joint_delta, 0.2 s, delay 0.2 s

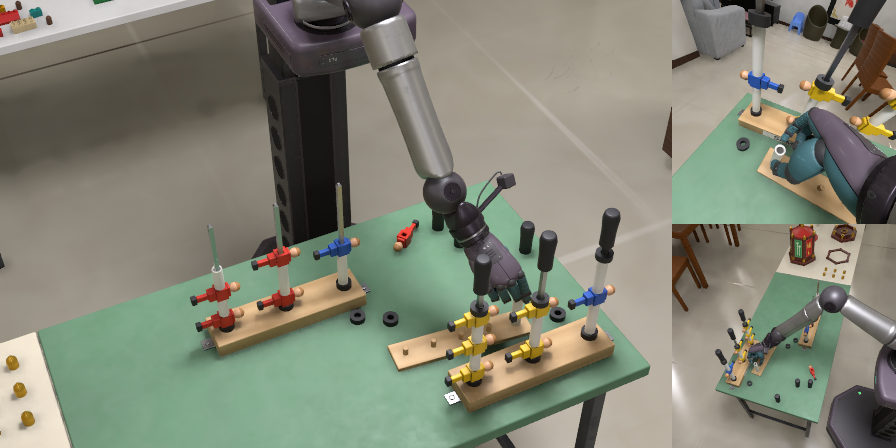R joints 9 71 11 71 81 14 -77, 723 73 100, 0 39 -92, 100 0 0, 19, tips 15 23 124, 15 71 125, 6 43 74, -10 40 66, -21 39 59. Torso joints 804. Base. Camera 1781 -709 1464, -68 28 -68, 41 91 -4

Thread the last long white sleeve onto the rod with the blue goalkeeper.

R523561542464531476423493t500504500i500495500m500500500r500500500l500501499 B500500500
